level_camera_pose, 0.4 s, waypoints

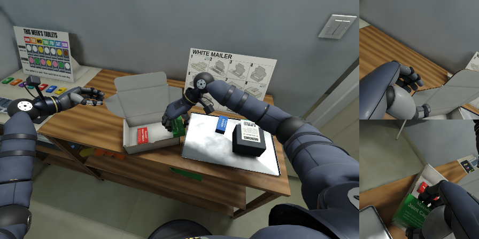R -12 516 390, 1 100 -1, -96 1 -27, 47, tips 16 13 124, 20 75 126, 4 75 125, -13 75 122, -28 90 109. L -324 420 462, 89 42 19, 25 -9 -96, 36, tips 15 -21 124, 21 -72 125, 4 -72 125, -12 -73 121, -28 -75 109. Base. Head -14 50. Camera 635, 0 77 64, 100 0 0
R497629348501600499404501473047t500500500i500500500m500500500r500500500l500500500 L419605366589542519525491404036t500500500i500500500m500500500r500500500l500500500 B500500500 E500500

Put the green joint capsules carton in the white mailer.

R476633355500600500403500477032t498515498i500491499m500496499r500497500 L419605365589543518525491404036i500499500 E504500
